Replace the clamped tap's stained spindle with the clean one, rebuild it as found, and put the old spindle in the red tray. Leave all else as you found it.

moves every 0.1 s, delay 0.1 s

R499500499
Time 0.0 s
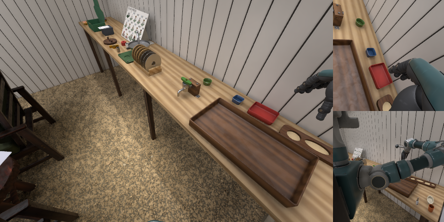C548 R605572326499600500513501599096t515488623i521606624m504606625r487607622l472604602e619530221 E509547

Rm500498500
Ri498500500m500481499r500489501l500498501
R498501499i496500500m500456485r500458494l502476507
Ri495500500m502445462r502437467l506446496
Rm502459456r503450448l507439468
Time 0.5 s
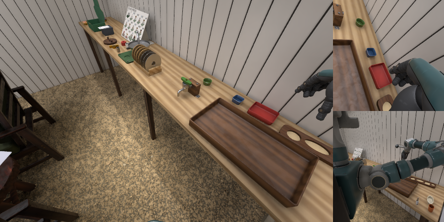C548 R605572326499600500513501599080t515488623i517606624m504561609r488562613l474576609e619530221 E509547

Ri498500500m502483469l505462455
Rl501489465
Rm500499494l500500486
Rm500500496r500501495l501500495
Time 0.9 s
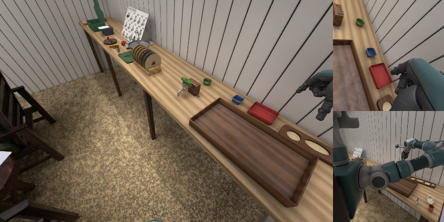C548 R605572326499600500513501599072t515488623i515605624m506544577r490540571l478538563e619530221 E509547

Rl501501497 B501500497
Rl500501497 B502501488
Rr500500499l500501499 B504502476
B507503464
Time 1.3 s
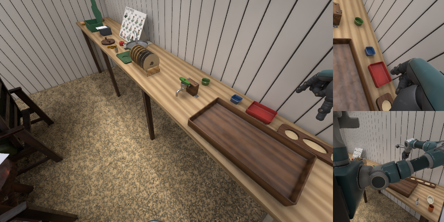C548 R605572326499600500513501599072t515488623i515606624m506544575r490541566l479539560e619530221 E509547

B510504454
B511505444
B512506436
B514506429
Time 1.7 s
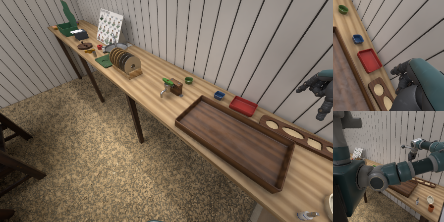C548 R605572326499600499513501599072t515488623i515606624m506544575r490540566l479539560e619530221 E509547

B515506425
B516506421
B516506420
B516506420
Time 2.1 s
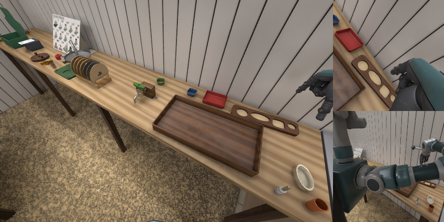C548 R605572326499600500513501599072t515488623i515606624m506544575r490540566l479539560e619530221 E509547

B515506424
B514506428
B513506433
B512505440
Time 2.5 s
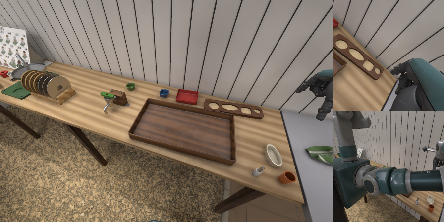C548 R605572326499600500513501599072t515488623i515606624m506544575r490540566l479539560e619530221 E509547

B510504450
B508503460
B505502471
B503502483
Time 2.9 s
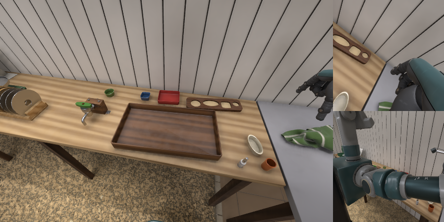C548 R605572326499600500513501599072t515488623i515606624m506544575r490540566l479539560e619530221 E509547

hold
B500506500
B500515501
B500526499
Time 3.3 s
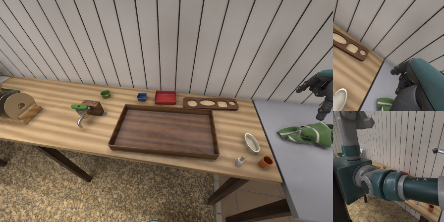C548 R605572326498600500513501599072t515488623i515606624m506544575r490540566l479539560e618530221 E509547

B501535499
B501543499
B503551496
B505558494
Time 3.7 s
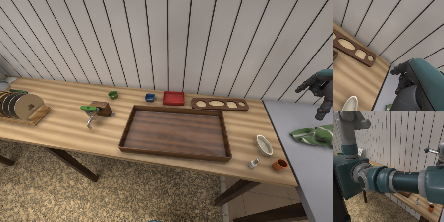C548 R602573325498600499513501599072t515488623i515606624m506544575r490540566l479539560e614529219 E509547

B504564496
B502567500
B500568502
B504575497
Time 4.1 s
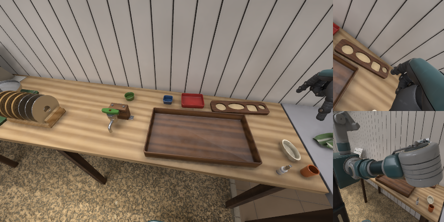C550 R607573322500600497513503599072t515488623i515606624m506544575r490540566l479539560e624533210 E509547

B506577491
R499496498 B499571496
B497567503
R499504503 B502567503
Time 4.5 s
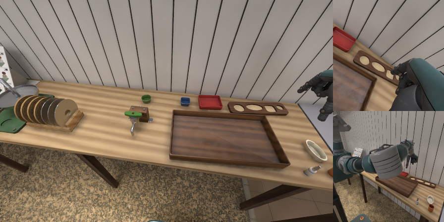C549 R606572325499600499513501599072t515488623i515606624m506544575r490540566l479539560e622531216 E509547

B506563500
B501551501
B498543501
B497536500
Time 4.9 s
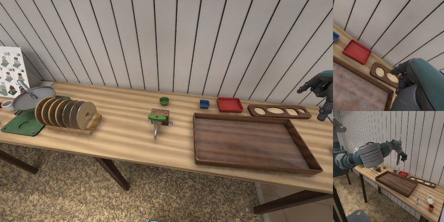C548 R606572326499600499513501599072t515488623i515606624m506544575r490540566l479539560e620530220 E509547

B497528500
B497520500
B498511500
hold
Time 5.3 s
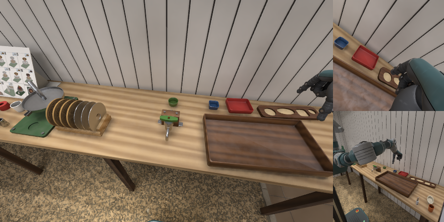C548 R606572326499600500513501599072t515488623i515606624m506544575r490540566l479539560e620530221 E509547

hold
B500500500 E499500
E484502
E456507
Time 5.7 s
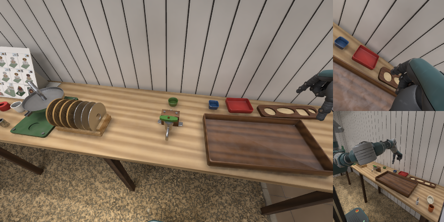C548 R604572327498600500512501599072t515488623i515606624m506544575r490540566l479539560e619530222 E508548

E424512
E403515
E402515
E423512
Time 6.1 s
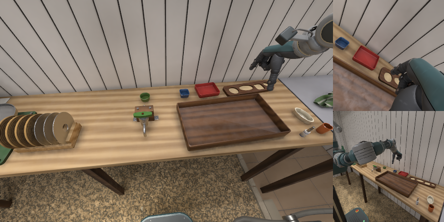C551 R564571358499600499477501597072t515488623i515606624m506544575r490540566l479539560e614529265 E488551

hold
hold
hold
hold
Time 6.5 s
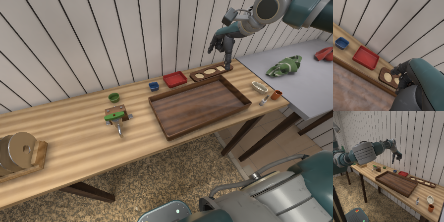C553 R543570368499600499462501593072t515488623i515606624m506544575r490540566l479539560e607528283 E479552

hold
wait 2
R499503496t500505501i500496501
R499506492t500510501i500490501
R501512486t500511501i500488501
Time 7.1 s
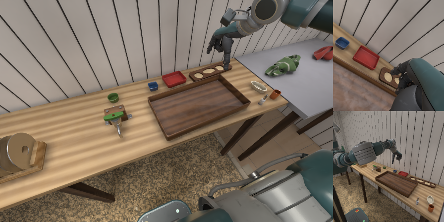C553 R543571366499600499462500593064t515493624i515600625m506544575r490540566l479539560e608530282 E479552

R502516482t500513500i500487500
R500518481t500512500i500487500e511548498
R497517482t500512500i500487500
R499517483t500513500i500487500
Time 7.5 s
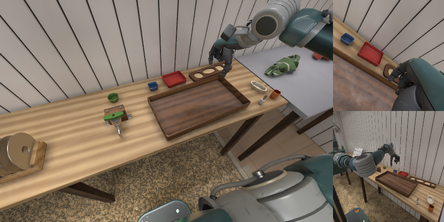C553 R543578360499600500462500592040t515508624i515583625m506544575r490540566l479539560e611552283 E479552

R501520480t500512500i500493500e495561501
R503527473t500509500i500495500e497544488
R497525469t500502500i500497500e496537487
R489523473t500502500
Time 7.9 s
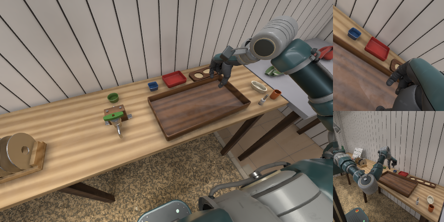C553 R543587350499600500462500592024t515520624i516575625m506544575r490540566l479539560e609579280 E479552

R479519478t500507499i500492499m500500499r500500499l500500499
R467514483t500501500i500499500m501500500r500499500
R463507488t500507499i500493499m500500499r500500499
R470503493t500497500i500503500m500500501r500500501e504454516
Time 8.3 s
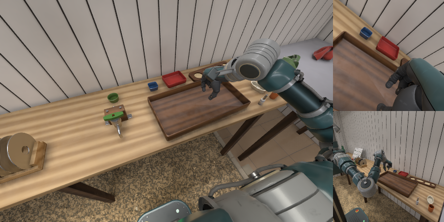C553 R531593342499600499462500592018t515523624i516570625m507544574r490540566l479539559e609574282 E479552

R478502496500501500500e496481517
R480501497e487509521
R478501497i499501501e483519523
R477501497r500500499
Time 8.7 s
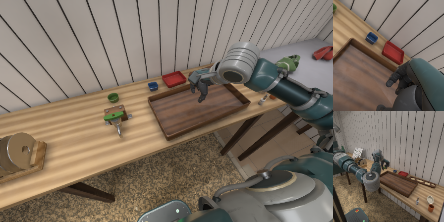C553 R522593341499600499462501593022t515521624i515573625m506544575r490540567l479539559e605574290 E479552

R466501495
R452501493
R443501492
R442501492l500500501e443508545
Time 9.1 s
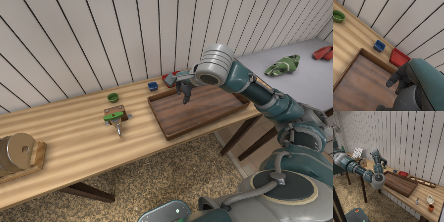C553 R504593338499600499462501593022t515521624i515573626m506543575r490540566l479539559e585588306 E479552

R443500492e451489541
R445500492e454478537
R444501492e454474533
R443502492500501500500e452470530
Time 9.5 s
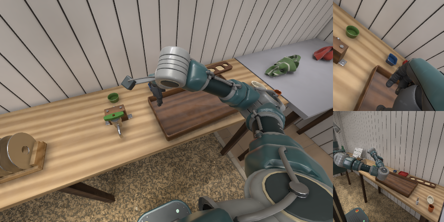C553 R481593335500600499462501593022t515521624i515573626m506543575r490540566l479539560e565582321 E479552

R443501493e451468526
R444501493e449471520
R445501492e451474515
R447501492501500501500e449482509
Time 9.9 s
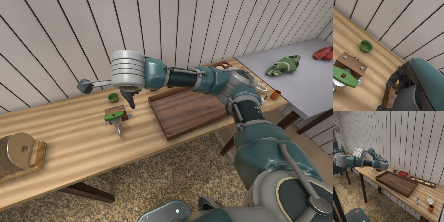C553 R457594332501600499463501593022t515521624i515573626m506543575r490540566l479539560e544571330 E479552

R454501493
R462501494
R474501496
R484501497
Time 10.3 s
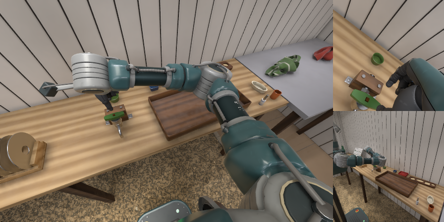C553 R441593330500600500463500593022t515521624i515573626m506543575r490540566l479539560e528569330 E479552

R493500498
hold
hold
hold
hold
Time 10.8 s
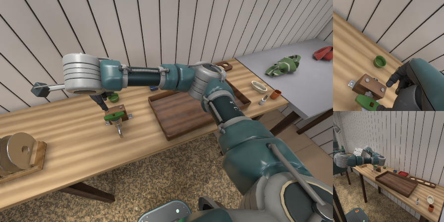C553 R439593330500600500463500593022t515521624i515573626m506543575r490540566l479539560e526569330 E479552

hold
R499502498
hold
hold
R499501498
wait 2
R500504499
R501509499
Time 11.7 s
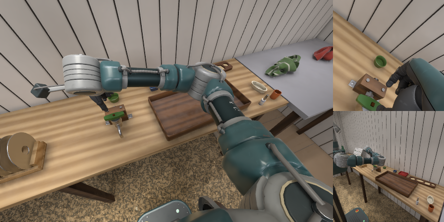C553 R439594329500600500463500593022t515521624i515573626m506543575r490540566l479539560e526570330 E479552

R502517498
R503523498
R503526499
R503527498
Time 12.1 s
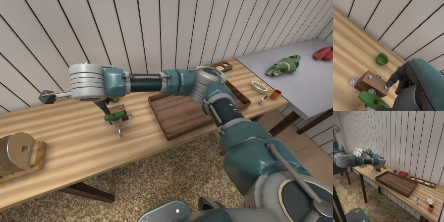C553 R440601329500600500463500593022t515521624i515573626m506543575r490540566l479539560e528575329 E479552

R502526498e503505498
R501523499t500501501i500496500
R500516499t500501500i500497499m500500499
R500510499t500506499i501492498m500500498r500500499l500500499
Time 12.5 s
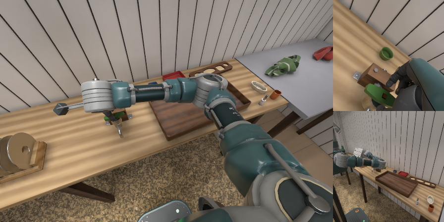C553 R441611329500600500463500593021t515521624i515571626m506543575r490540566l479539560e530579328 E479552

Rt500503500i500499500m500500499r500500501
Rt500504500i500496500r499500500
Rt500499501i500501501m500500501r500500501
R499501499500500499500t500504500i500496500l500500501
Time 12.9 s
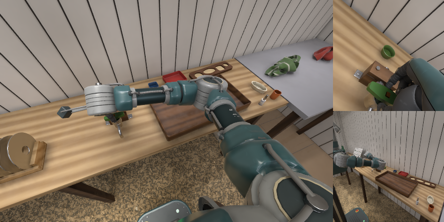C553 R441613329500600500463500593015t515525624i515567625m506543573r490540566l478539559e531579328 E479552

Rt500504500i500496500
Rt500505500i500495500
Rt500504500i499500500
Rt500502499i500497499
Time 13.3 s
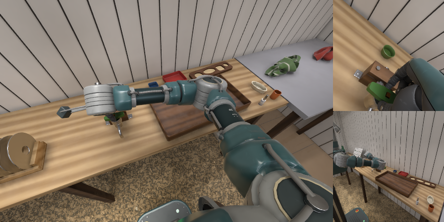C553 R441613329500600500463500593011t515528625i515565626m506543574r490540566l478539560e530579328 E479552

Rt500507498i501492498m500500499r500500498l501500498
Rt500512497i502486496m500500497r500500497
Rt501513496i502485495l501500497
Rt501514496m500500497r500500497l501500497
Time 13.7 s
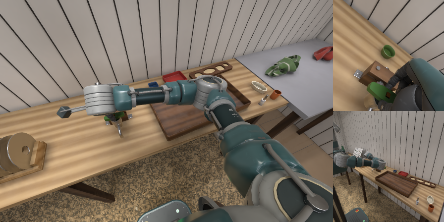C553 R441613329500600500463500593009t515530624i515564625m506544572r490540564l479539558e530579328 E479552

Rm500500497r500500497
Ri502486496m500500497r500500497l501500498
Rm500500497r500500497l500500498
R500500498
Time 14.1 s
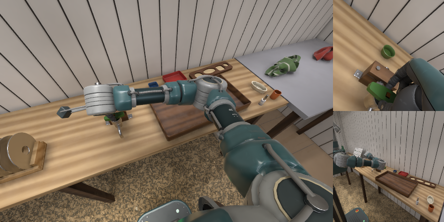C553 R441613329500600500463500593009t515530624i515564625m507544568r491540561l479539555e530579328 E479552

R500498498m500500497r500500497l500500498
R499495499
R499490499m500500497r499501498l500501498
R500484498
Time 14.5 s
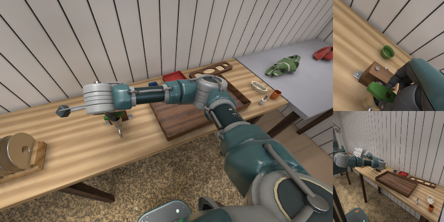C553 R441610329500600500463500593009t515530624i515564625m507544565r490540558l479539553e530578328 E479552

R502477497501501500500
R504473495500503500500m500501498r500501499l500501499e497480505
R513477490500507500500e501473506
R524486484500512500500e507470506
